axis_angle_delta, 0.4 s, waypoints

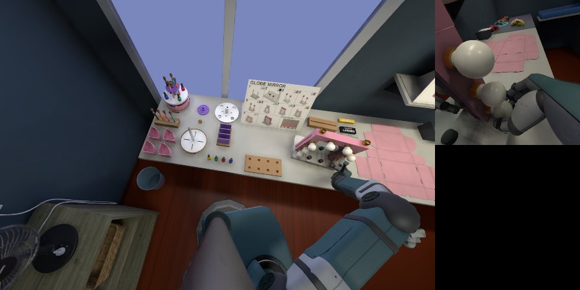R 687 336 61, 19 73 -66, 87 -44 -23, 29, tips 15 23 125, 24 67 125, 7 67 125. Base. Head 80 67. Camera -50 231 913, 7 38 -92, 99 -17 0

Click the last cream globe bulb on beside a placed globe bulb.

position: 0.2 0.3 0.0; rotation: 0.17 0.97 -0.17 0.2; gripper: 1.4; thumb: 0.2 1.6 -0.4; index: -0.2 -0.8 -0.2; middle: 0.0 -0.6 -0.2
base: 0.0 0.0 0.0
head: -0.1 0.0
